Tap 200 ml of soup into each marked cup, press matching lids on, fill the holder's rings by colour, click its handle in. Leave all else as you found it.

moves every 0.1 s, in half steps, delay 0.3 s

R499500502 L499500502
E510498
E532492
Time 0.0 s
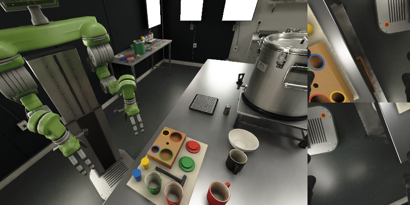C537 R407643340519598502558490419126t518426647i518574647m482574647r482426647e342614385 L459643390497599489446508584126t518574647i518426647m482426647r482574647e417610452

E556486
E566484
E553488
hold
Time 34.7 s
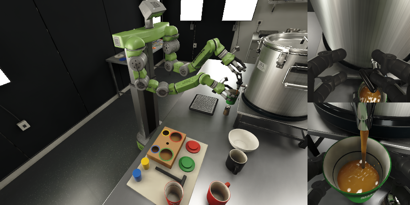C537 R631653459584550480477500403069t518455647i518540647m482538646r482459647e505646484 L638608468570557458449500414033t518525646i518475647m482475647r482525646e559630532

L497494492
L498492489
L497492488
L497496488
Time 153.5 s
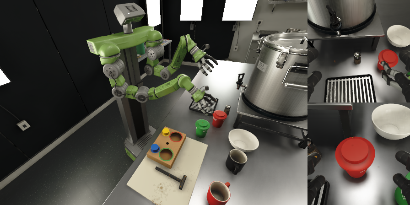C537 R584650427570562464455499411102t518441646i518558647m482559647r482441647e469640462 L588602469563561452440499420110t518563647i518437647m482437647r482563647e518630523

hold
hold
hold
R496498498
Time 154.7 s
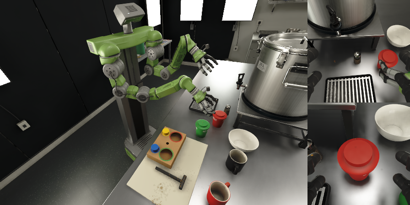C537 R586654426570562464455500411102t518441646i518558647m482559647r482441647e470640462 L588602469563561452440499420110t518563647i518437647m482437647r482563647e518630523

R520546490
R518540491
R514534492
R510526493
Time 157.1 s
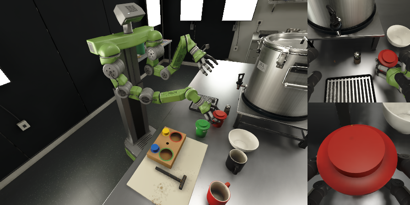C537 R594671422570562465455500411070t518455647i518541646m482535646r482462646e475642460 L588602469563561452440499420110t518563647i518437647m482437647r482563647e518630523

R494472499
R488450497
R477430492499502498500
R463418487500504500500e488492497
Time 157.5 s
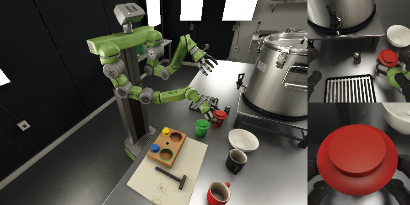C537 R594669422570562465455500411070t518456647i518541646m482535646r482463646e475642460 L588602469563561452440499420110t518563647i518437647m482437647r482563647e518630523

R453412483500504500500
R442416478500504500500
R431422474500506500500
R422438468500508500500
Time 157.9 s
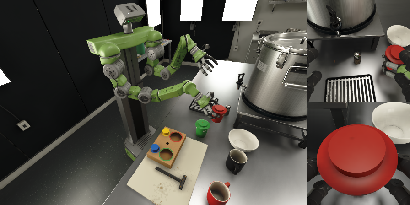C537 R587653419570562463453500412070t518456647i518541646m482535646r482463646e472640459 L588602469563561452440499420110t518563647i518437647m482437647r482563647e518630522

R412454465500508500500
R406474463500508500500
R402488461500508500500
R402496461501508502500
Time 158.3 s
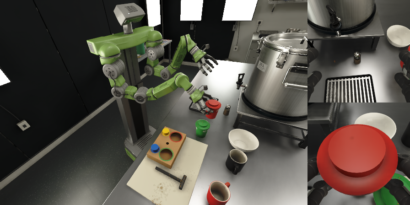C537 R571640413568561460449500414070t518456647i518541646m482535646r482463646e464639458 L588602469563561452440499420110t518563647i518437647m482437647r482563647e518630522

R402500461501508502500
R403508462500510500500
R403518462500510500500
R406528463498508501500
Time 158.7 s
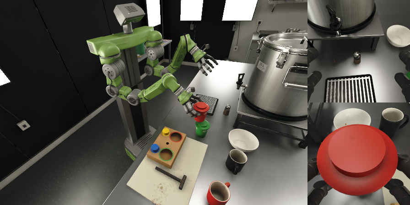C537 R551639404566562457445501417070t518456647i518541646m482535646r482463646e451643458 L588602469563561452440499420110t518563647i518437647m482437647r482563647e518630522

R409540465498508501500e443530520 Le500500500
R417548469500508500500e446528525
R431550474500506500500e455524523 Le500500500
R449544481501506502500
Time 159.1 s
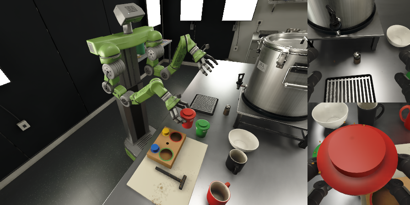C537 R531645396563561452440500420070t518456647i518541646m482535646r482463646e437648462 L588602469563561452440499420110t518563647i518437647m482437647r482563647e518630522

R466532488
R478520494498502501500
hold
hold
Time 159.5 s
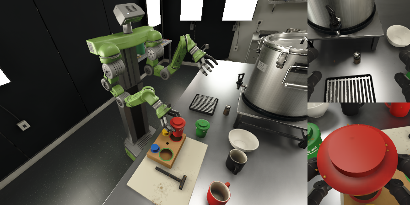C537 R519654391561562451437501422070t518456647i518541646m482535646r482463646e430652466 L588602469563561452440499420110t518563647i518437647m482437647r482563647e518630523

hold
hold
hold
R500496503
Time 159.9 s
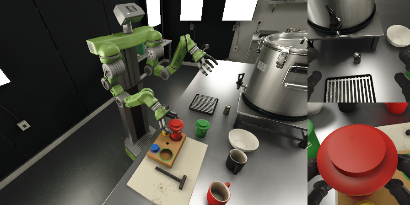C537 R518655391561562450437500423070t518456647i518541646m482535646r482463646e429653467 L588602469563561452440499420110t518563647i518437647m482437647r482563647e518630523

hold
hold
hold
R498512501
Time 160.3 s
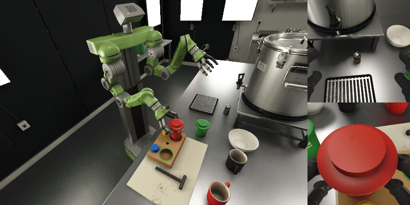C537 R518655391561562450437500423070t518456647i518541646m482535646r482463646e429653467 L588602469563561452440499420110t518563647i518437647m482437647r482563647e518630523

R500524500502500499500
R499528498
R497528500
R497526502
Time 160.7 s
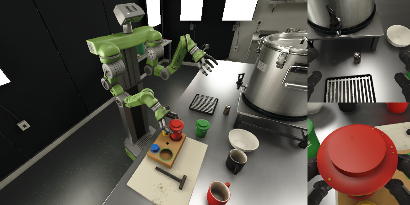C537 R518658391561562450437500423070t518456647i518541646m482535646r482463646e428653467 L588602469563561452440499420110t518563647i518437647m482437647r482563647e518630523

R498524504
R500522503
R498520501
R498510501
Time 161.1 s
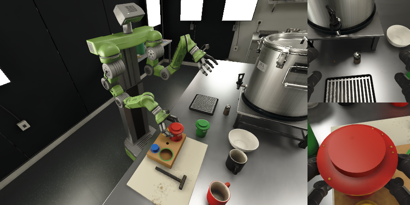C537 R518664391561562451437501423070t518456647i518541646m482535646r482463646e427655469 L588602469563561452440499420110t518563647i518437647m482437647r482563647e518630523

R497502502
hold
hold
R498498501t500507500i500485498m500490499r500512499
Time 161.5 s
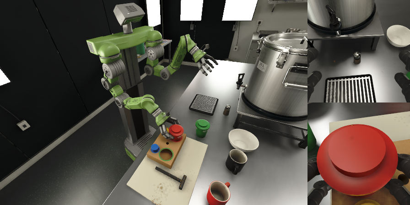C537 R518667391561562451437501423070t518456647i518541646m482535646r482463646e426656469 L588602469563561452440499420110t518563647i518437647m482437647r482563647e518630523

Rt500502500i500495500m500497500r500504500
Rt500499500i500501500m500501500r500499500
Rt500499500i500501500m500501500r500499500
Rt500498500i500501500m500501500r500498500
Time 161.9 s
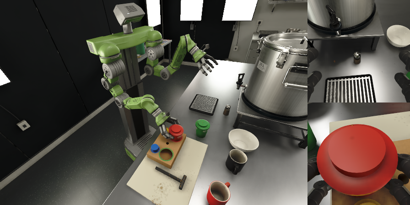C537 R518667391561562451437501423071t518455647i518542647m482536646r482462646e426656469 L588602469563561452440499420110t518563647i518437647m482437647r482563647e518630523

Rt500498500i500501500m500502500r500498500
Rt500494500i500505500m500507500r500493500
Rt500488500i500511500m500516500r500486500
Rt500482499i500514500m500520500r500482500
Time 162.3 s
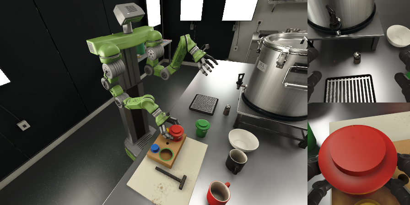C537 R518667391561562450437501423075t518453647i518544647m482537646r482460646e426656469 L588602469563561452440499420110t518563647i518437647m482437647r482563647e518630523

Rt500489500
Rt500498500
Rt500505500
hold
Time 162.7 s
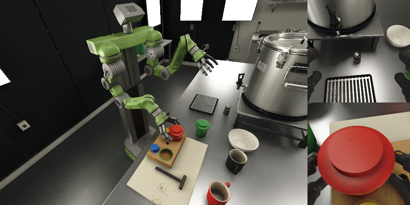C537 R518667391561562450437501423105t518436646i518557647m482556647r482443647e426656469 L588602469563561452440499420110t518563647i518437647m482437647r482563647e518630522

hold
hold
hold
R492482506
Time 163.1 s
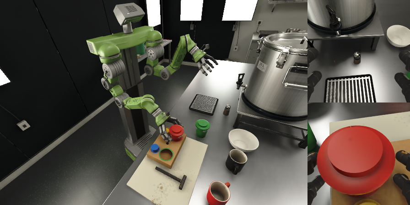C537 R518667391561562450437501423101t518441646i518559647m482559647r482441646e426656469 L588602469563561452440499420110t518563647i518437647m482437647r482563647e518630522

R487464512
R477442519
R476428525
R499422528500498500500
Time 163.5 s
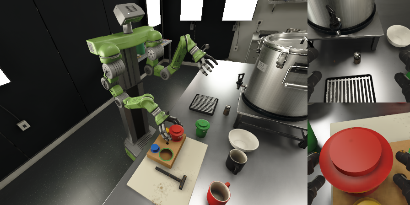C537 R517664392561562450437501423101t518441646i518559647m482559647r482441646e425655470 L588602469563561452440499420110t518563647i518437647m482437647r482563647e518630522

R530428530500494500500
R563454531500490503500
R587478530500488503500
R597494530500486500500
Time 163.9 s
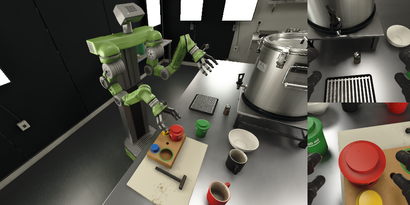C537 R517648398562561451438501422101t518441646i518559647m482559647r482441646e427650468 L588602469563561452440499420110t518563647i518437647m482437647r482563647e518630522

R597500530500486500500
R587510530500486500500
R575518527500488500500
R556520518
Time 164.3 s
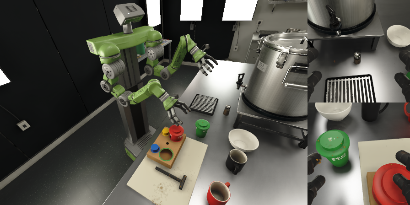C537 R538646404565563457446500416101t518441646i518559647m482559647r482441646e439647462 L588602469563561453440500420110t518563647i518437647m482437647r482563647e518630522

R534518509500494497500
R514512505
R501504502
R498498501500500500500
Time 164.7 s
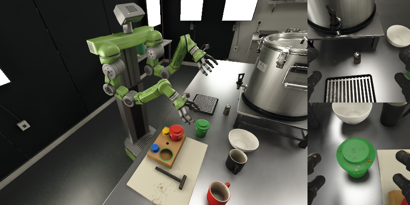C537 R551650408568563462451500413101t518441646i518559647m482559647r482441646e446647460 L588602469563561452440499420110t518563647i518437647m482437647r482563647e518630523

hold
hold
hold
hold
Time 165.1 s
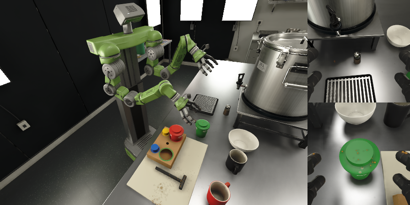C537 R551650408568563462451500413101t518441646i518559647m482559647r482441646e447647460 L588602469563561452440499420110t518563647i518437647m482437647r482563647e518630523

R497500500
hold
hold
R496498501
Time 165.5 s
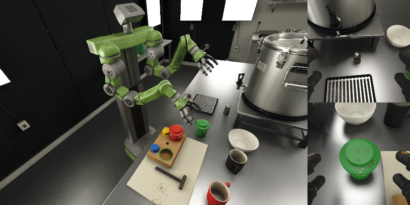C537 R551650408568563462451500413101t518441646i518559647m482559647r482441646e447647460 L588602469563561452440499420110t518563647i518437647m482437647r482563647e518630523

hold
hold
R505512496
R511528492
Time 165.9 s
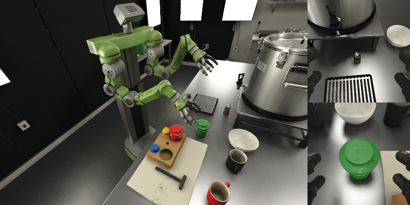C537 R551650408568563462451500413101t518441646i518559647m482559647r482441646e446647460 L588602469563561452440499420110t518563647i518437647m482437647r482563647e518630523

R517540490
R521548487
R522552486
R521548487
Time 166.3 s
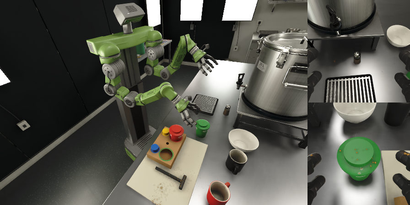C537 R554656407568563462451500413101t518441646i518559647m482559647r482441646e447648460 L588602469563561452440499420110t518563647i518437647m482437647r482563647e518630523

R517540490
R514534492
R511526494
R506518495
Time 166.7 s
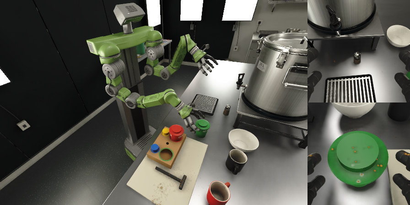C537 R559666404568563462451500413101t518441646i518559647m482559647r482441646e449651459 L588602469563561452440499420110t518563647i518437647m482437647r482563647e518630523

R502510499
hold
hold
R498498501
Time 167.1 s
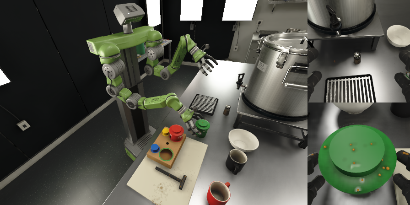C537 R561671402568563462451500413101t518441646i518559647m482559647r482441646e450651458 L588602469563561452440499420110t518563647i518437647m482437647r482563647e518630523

Rt500503500i500498500m500497500r500504500
Rt500509500i500492500m500491500r500509500
Rt500512500i500489500m500488500r500513500
Ri500488500m500488500r500513500
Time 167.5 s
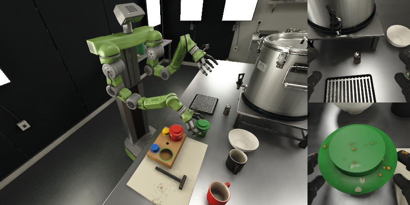C537 R561671402568563462451500413101t518442646i518558647m482558647r482442646e450651458 L588602469563561452440499420110t518563647i518437647m482437647r482563647e518630523

Rt500506500i500488500m500488500r500513500
Rt500504500i500488500m500488500r500513500
Rt500504500i500488500m500488500r500511500
Rt500494500i500501500m500495500r500505500
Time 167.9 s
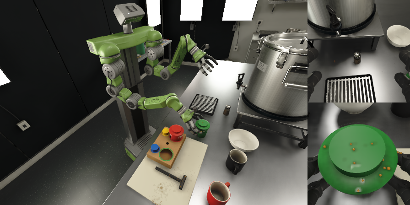C537 R561671402568563462451500413076t518454646i518545647m482545647r482456646e450651458 L588602469563561452440499420110t518563647i518437647m482437647r482563647e518630523

Rt500497500i500499500m500499500r500501500
Rt500504500i500491499m500494499r500508499
Rt500512499i500482497m500484497r500516497
Rt500516499i500476496m500479495r500522495
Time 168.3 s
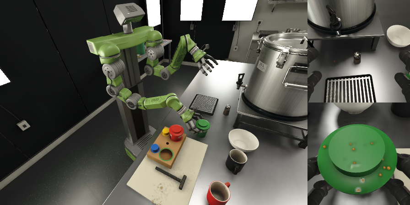C537 R561671402568563462451500413076t518451646i518543647m482537647r482462647e450651458 L588602469563561452440499420110t518563647i518437647m482437647r482563647e518630523

Rt500513499r500522495
Rm500481496
R498494501
R497480500r500521496
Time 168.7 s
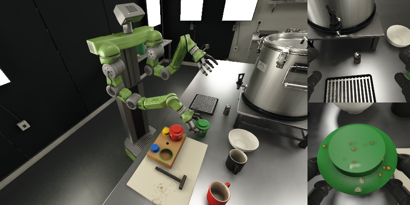C537 R561671403568563462451500413069t518456646i518541647m482534646r482464646e450651458 L588602469563561452440499420110t518563647i518437647m482437647r482563647e518630523

R494462499
R488440494
R479424488500502500500e507484492
R471408484500504500500e509478488
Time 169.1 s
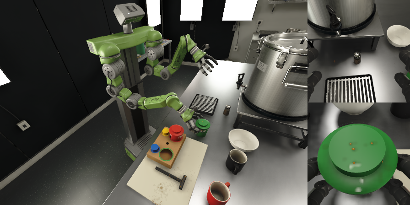C537 R561668402568563462451500413069t518456646i518541647m482534646r482464646e451650458 L588602469563561452440499420110t518563647i518437647m482437647r482563647e518630523

R465404479500504500500e509474486
R457406472500504500500
R449414468500506500500
R439428461500508500500
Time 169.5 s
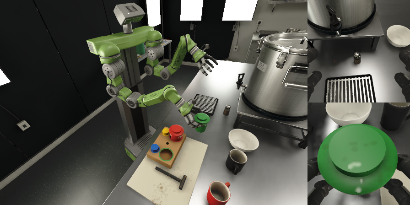C537 R555650399567563461450500414069t518456646i518541647m482534646r482464646e452646456 L588602469563561452440499420110t518563647i518437647m482437647r482563647e518630523

R427444452500508500500
R419464448500508500500
R414482444500510500500
R413498442500510500500
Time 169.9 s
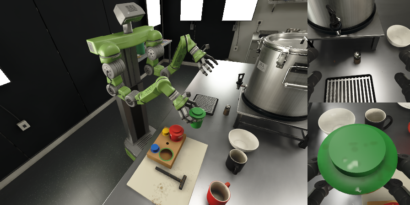C537 R542634390565563458446500416069t518456646i518541647m482534646r482464646e450641452 L588602469563561452440499420110t518563647i518437647m482437647r482563647e517630523

R414506444498510501500
R416522447498510501500
R419534448500508500500
R426550450500508500500
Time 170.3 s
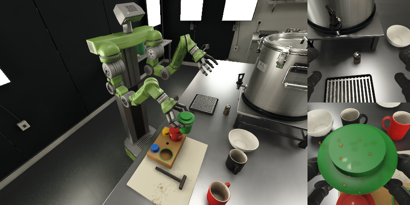C537 R524633377562563453440500420069t518456646i518541647m482534646r482464646e443641451 L588602469563561452440499420110t518563647i518437647m482437647r482563647e517630523

R434558457500508500500
R445564466498508501500
R458560474e482530513
R471546484500504500500e489526508 Le502502499
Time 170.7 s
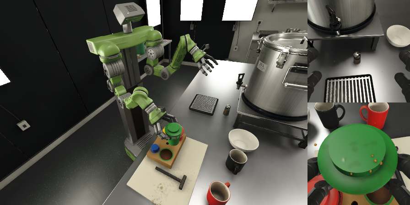C537 R508644366560563450436500423069t518456646i518541647m482534646r482464646e436646453 L588602469563561452440499420110t518563647i518437647m482437647r482563647e518630523

R481530491
R490512497
R496504501
hold
